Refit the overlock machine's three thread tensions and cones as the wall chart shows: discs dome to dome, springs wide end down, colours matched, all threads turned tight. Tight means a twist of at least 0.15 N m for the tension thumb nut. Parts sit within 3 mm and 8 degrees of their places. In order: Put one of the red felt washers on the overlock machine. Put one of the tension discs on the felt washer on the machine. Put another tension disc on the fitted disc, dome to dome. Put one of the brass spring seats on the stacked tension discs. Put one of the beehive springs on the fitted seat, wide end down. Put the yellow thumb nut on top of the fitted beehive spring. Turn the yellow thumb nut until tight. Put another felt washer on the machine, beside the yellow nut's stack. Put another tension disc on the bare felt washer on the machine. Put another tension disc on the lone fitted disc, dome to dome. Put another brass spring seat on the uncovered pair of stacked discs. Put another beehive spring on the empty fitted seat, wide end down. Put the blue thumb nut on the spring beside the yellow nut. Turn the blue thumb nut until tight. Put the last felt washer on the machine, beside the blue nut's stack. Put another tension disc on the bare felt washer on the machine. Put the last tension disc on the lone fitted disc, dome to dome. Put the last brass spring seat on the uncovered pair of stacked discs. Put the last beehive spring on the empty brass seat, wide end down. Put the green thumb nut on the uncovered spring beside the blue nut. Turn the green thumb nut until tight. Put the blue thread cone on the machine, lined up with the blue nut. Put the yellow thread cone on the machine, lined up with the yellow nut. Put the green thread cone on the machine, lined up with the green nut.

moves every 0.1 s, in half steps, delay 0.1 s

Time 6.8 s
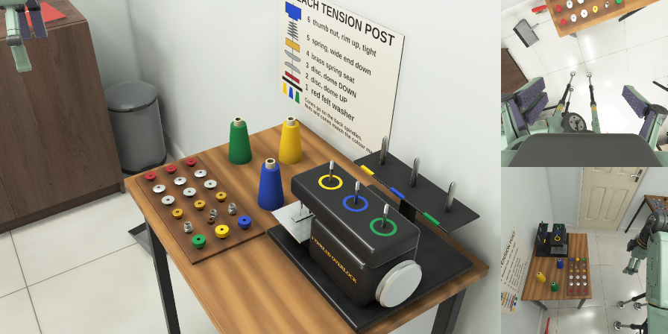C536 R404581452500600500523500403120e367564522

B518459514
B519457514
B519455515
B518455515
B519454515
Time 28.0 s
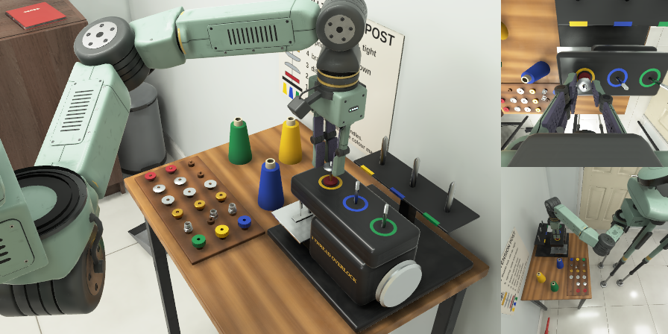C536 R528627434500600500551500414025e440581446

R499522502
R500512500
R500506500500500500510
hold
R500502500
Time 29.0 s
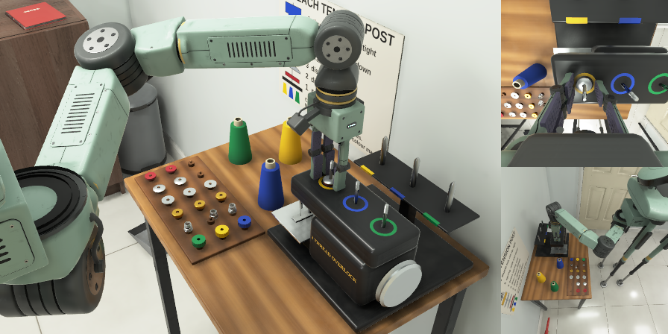C536 R528632434500600500551500414035e439583447

R497448501500496500500
R492434506500496500500
R476422517
R459422531499496502500
R438452543
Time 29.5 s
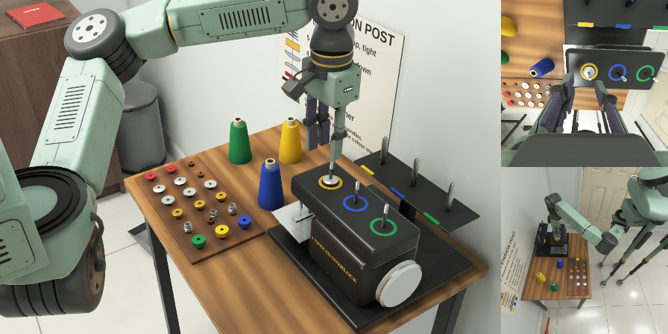C536 R524616437500600500554500416035e437577445

R424486555500496500500
R418518560
R419538556499498502500e420526500
R424552553499496502500e425530497
R427560552
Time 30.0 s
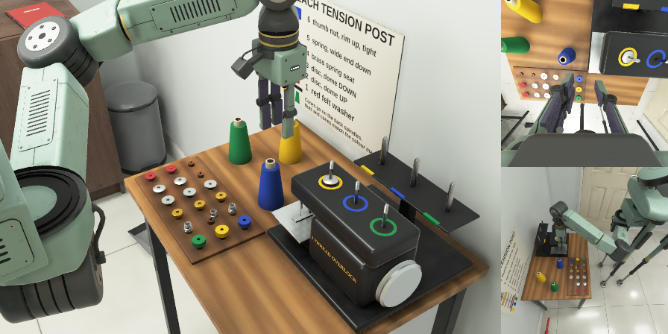C536 R504617451500600500557500418035e419579444

R429566551500496500500
R435566546
R437570545502496501500
R437574545
R439576541499496502500
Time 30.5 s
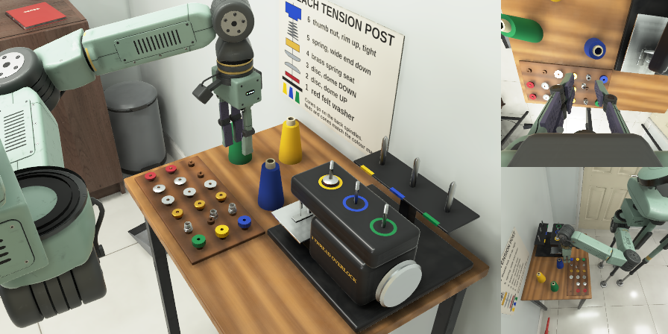C536 R488633463501600500560500420035e401591443

R443576541
R446576537500496500500
R454572533
R465562524502496501500
R478552516
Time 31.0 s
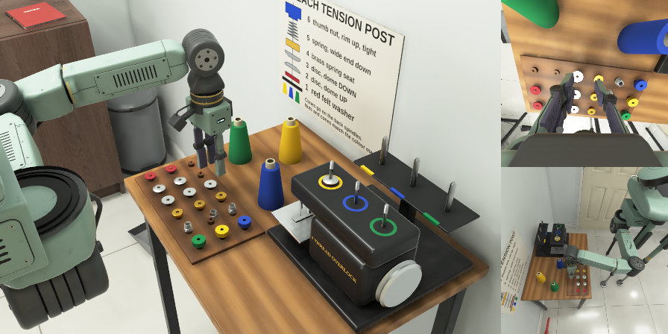C536 R473654473500600499562499421035e389603439

R487536508502496501500
R497520503
R499510502500498500500
R500504500
hold
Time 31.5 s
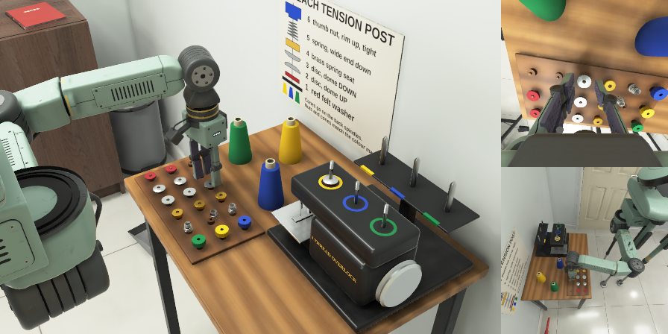C536 R469663476500600500564500423035e387607438

hold
R500512500
R500524500
R500520500
R500510500500500500483
hold
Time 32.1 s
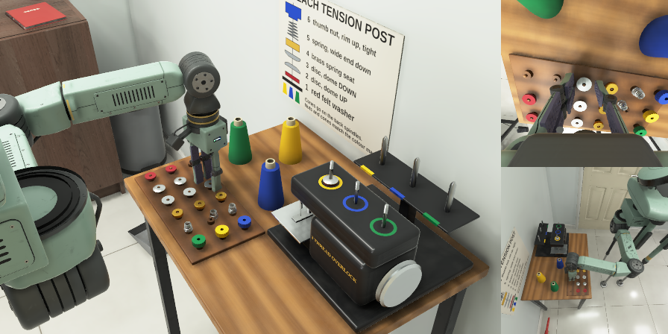C536 R469666476500600500564500423035e387609438

hold
R500500500
hold
hold
hold
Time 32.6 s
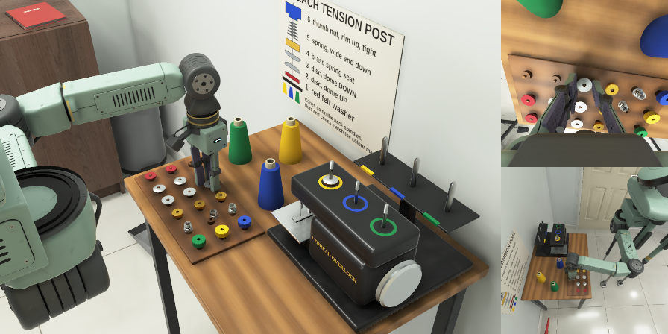C536 R469666476500600500564500423025e387609438

R500500500500500500504
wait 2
R500492500
R500482500
R503468499500502500500
R508456494500504500500
R525444481500506500500
R541438469
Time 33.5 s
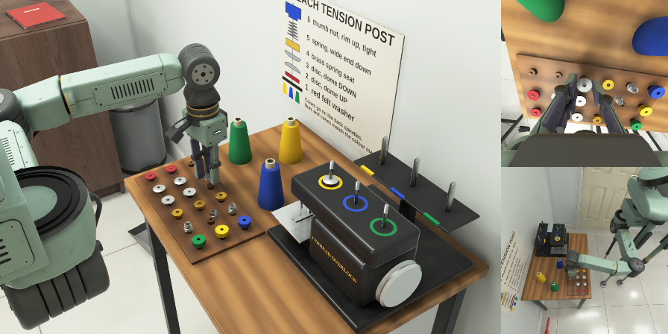C536 R470661475500600500564500423025e388606438

R557436459500504500500
R565436456500504500500
R570436451498504499500
R573438450498504499500
R573440448500504500500
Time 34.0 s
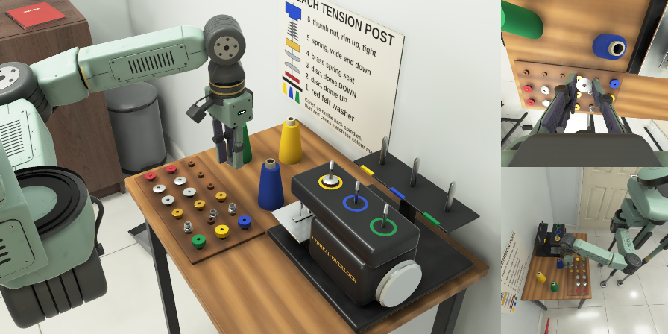C536 R483645466500600501560500420025e398596443

R573442448500504500500
R573446448500504500500
R576448447498504499500
R576450445498504499500
R576454445500504500500
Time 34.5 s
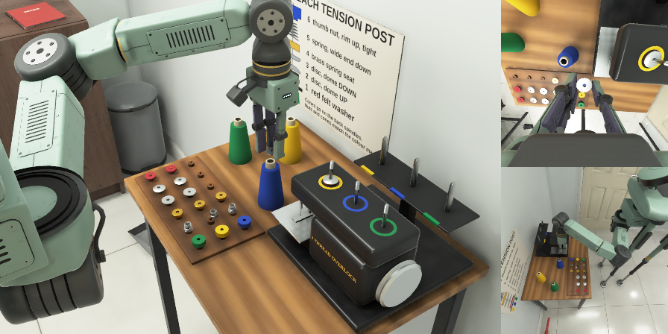C536 R505627450500600500557500418025e417586446

R576460447500504500500
R570468451501504498500
R560480458501504498500
R546494467500504500500
R527506481498504499500
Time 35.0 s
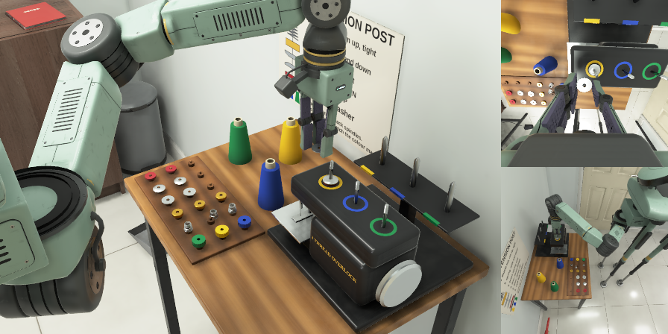C536 R524618437500600500554500416025e437579445

R513514492499504497500e506500500
Re498498499
R500504500500502500500
hold
hold
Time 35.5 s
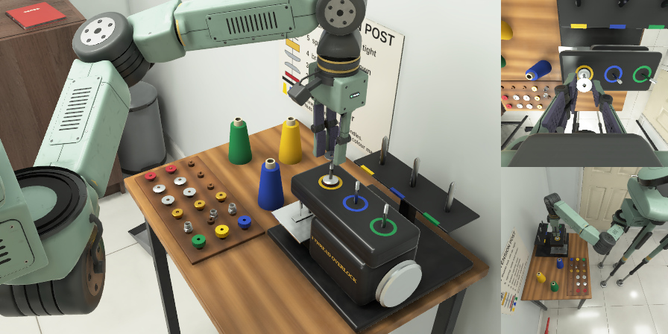C536 R528620434500600500552500414025e440579445

R500506500
R500512500
R500520500
R500524500
R500530500
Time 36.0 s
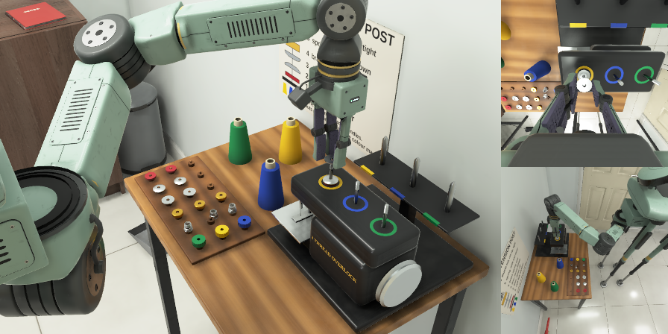C536 R528622434500600500551500414025e440580446

R500534500
R500532500
R500524500
R500514500
R500506500500500500510
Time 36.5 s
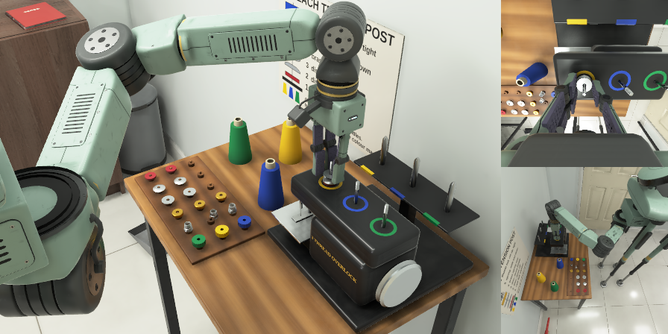C536 R528629434500600500551500414025e440584447

hold
hold
hold
hold
R500488500
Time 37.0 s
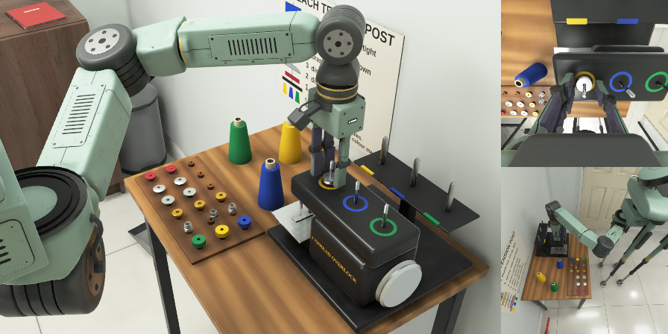C536 R528631434500600500551500414035e440584447

R498472499
R495450503
R489434507
R469432519
R445446533
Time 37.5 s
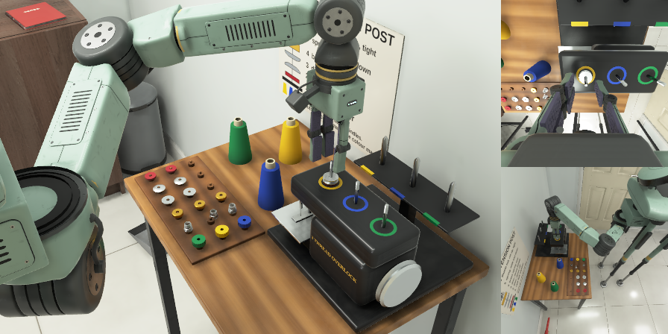C536 R527623434500600500551500414035e439580446

R427482544
R419516550
R422542547
R425552543
R430560541e426534495
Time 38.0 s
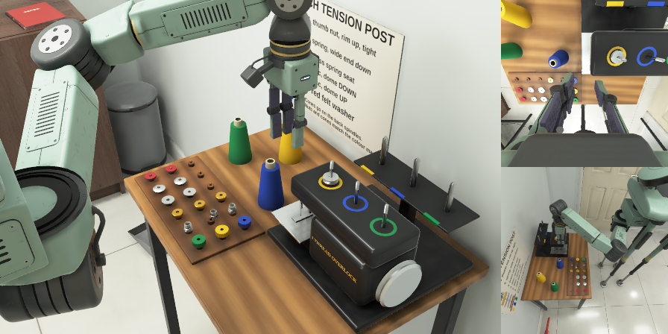C536 R508619446500600500551499414035e421582446

R433566539
R435570540
R437572539
R440572536
R442576532
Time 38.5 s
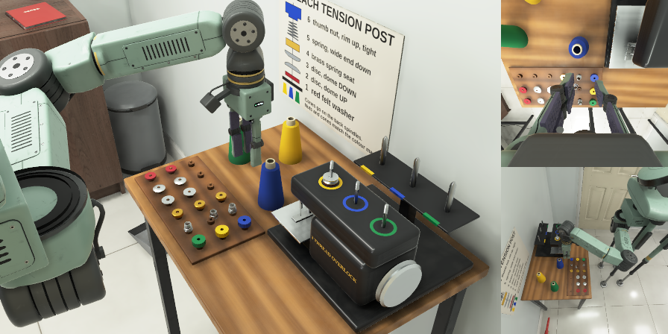C536 R492635455500600499551499414035e403593444

R449576530
R454572527
R464564522
R477552514
R489538507
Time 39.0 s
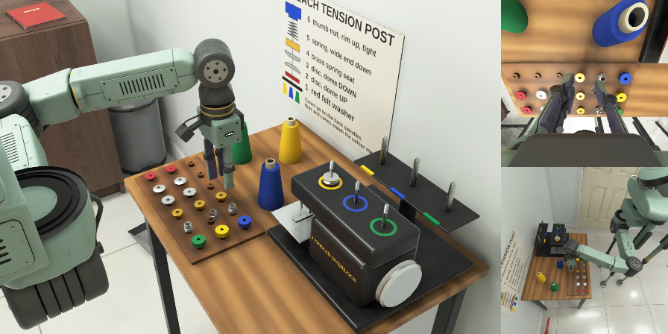C536 R477656464500600499551499414035e391605440

R495524503
R498510499
hold
hold
R500514500
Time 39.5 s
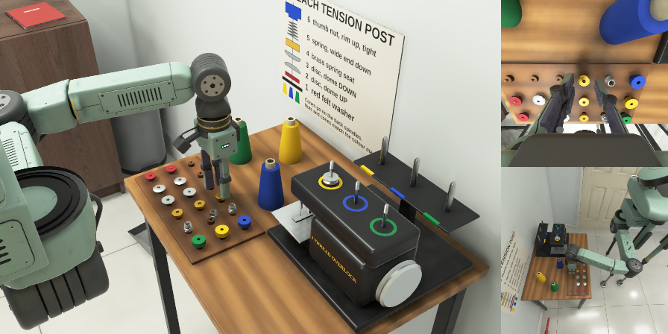C536 R476662465500600499551500414035e389608439

R500526500
R500522500
R500510500500500500479
hold
hold
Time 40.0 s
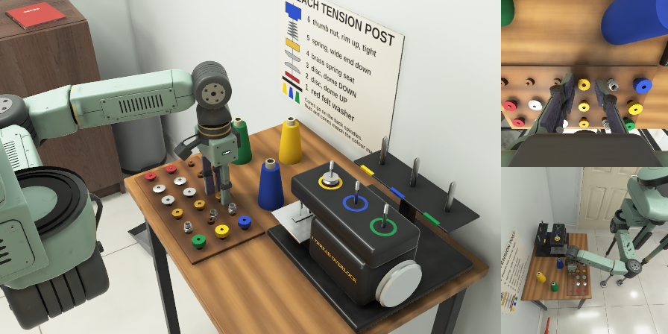C536 R476666465500600500551500414035e389610439

hold
hold
hold
hold
hold
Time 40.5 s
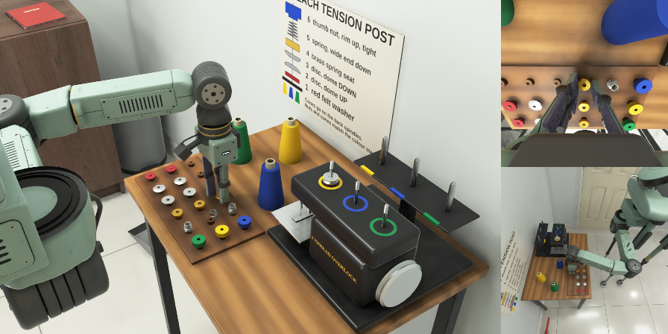C536 R476666465500600500551500414022e389610439

hold
R500492500
R502482501500500500504
R503468499
R508456496
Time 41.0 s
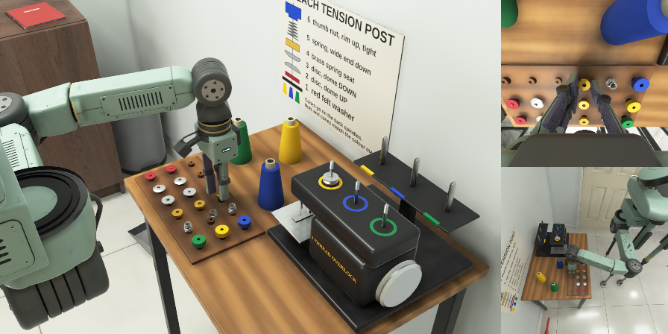C536 R476663465500600500551500414021e389609439

R523442486
R541434475
R557428466
R568426459
R573428456
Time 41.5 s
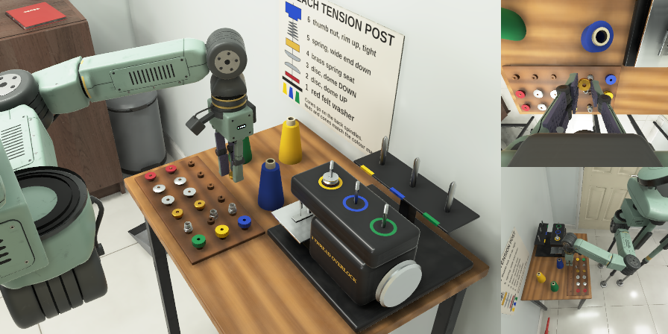C536 R484649460500600500551500414021e396600442

R575430457
R577432455
R578436453501500498500
R580438452
R580442452
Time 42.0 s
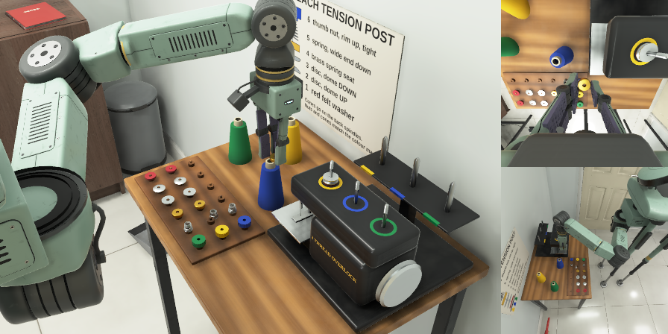C536 R506628447500600500551500414021e416588446

R580450454
R572460458
R562476463
R549492472
R528506484
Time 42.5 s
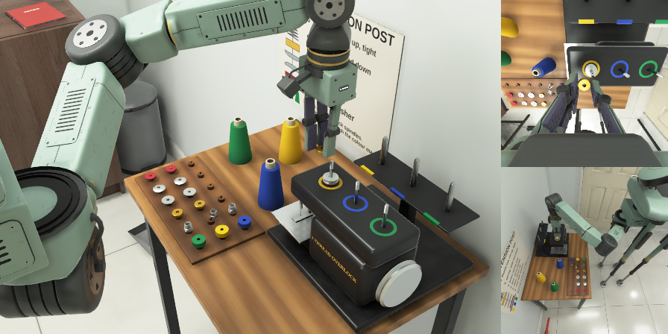C536 R524618436500600500551500414021e437580446

R511512493
R503508499
hold
hold
hold
R498506499
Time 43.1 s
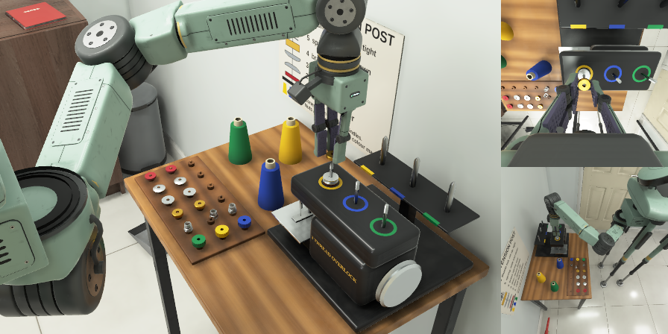C536 R528619434500600500551500414021e441580446

R498512499
R500518500
R500522500
R500528500
R499530502
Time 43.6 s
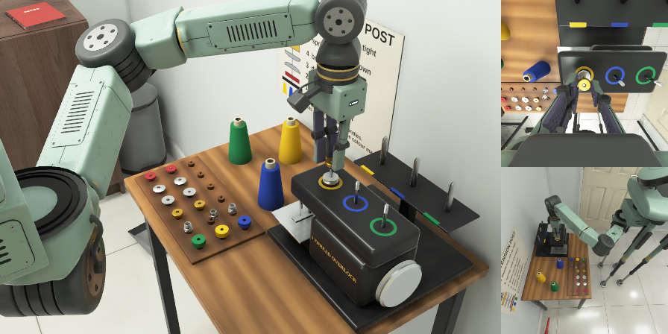C536 R528623434500600500551500414021e440582446

R500526500
R500520500
R500514500
R500508500500500500514
hold
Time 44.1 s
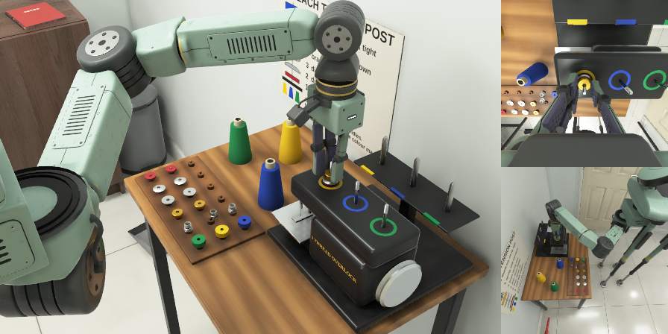C536 R528629434500600500551500414021e440585447

hold
R500500500500498500500
hold
hold
R500486500
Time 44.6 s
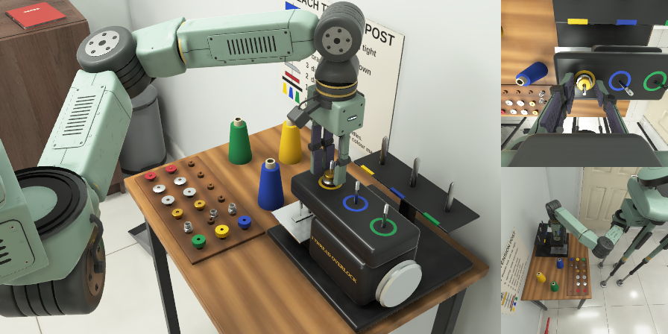C536 R528629434500600500552500415035e440585447

R494474500
R470476501
R444486503
R422504509e420502500
R412522512
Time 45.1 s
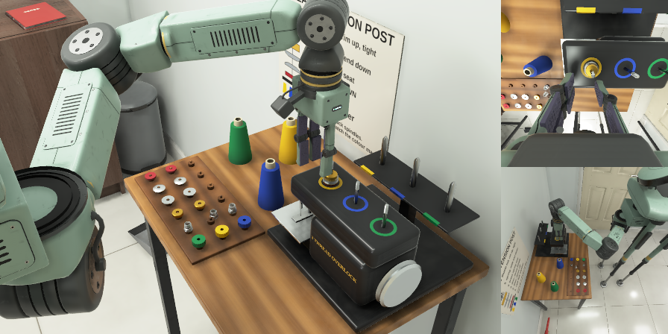C536 R520625434501600500552500415036e434583447

R410534518
R416540521
R420546527499502502500
R426552533
R433558539
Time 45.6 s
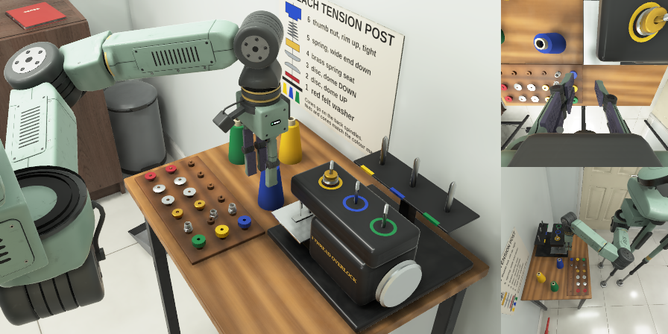C536 R497635440501600500551500414036e410590446

R440560542
R450564545
R463566545
R476562536
R486550525
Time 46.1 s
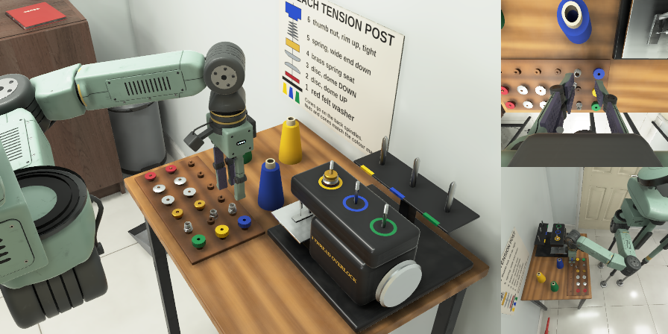C536 R483652452500600500551499414036e395602442

R494536513
R498524506
hold
hold
R501500498
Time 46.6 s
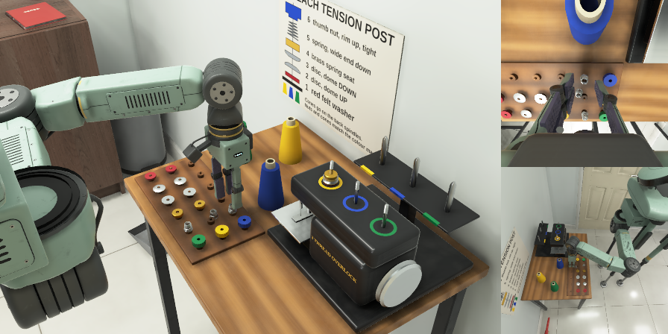C536 R482660454500600500551500414036e393606441

hold
R500504500
R502516501
R502528501
R500528500
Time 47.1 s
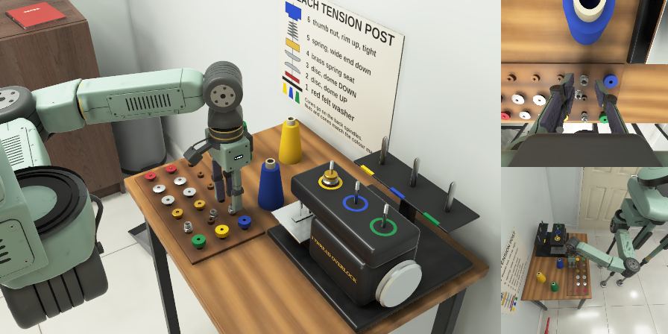C536 R482662454500600500551500414036e393607441

R500520500
R500512500
R500506500500500500476
R500502500
hold
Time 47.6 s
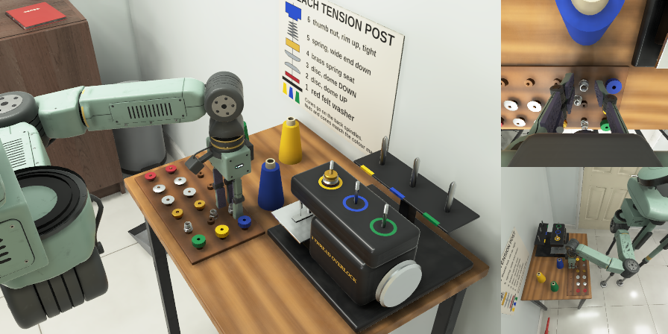C536 R482666454500600500551500414033e393609441

hold
hold
hold
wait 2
R500494500
R500484500
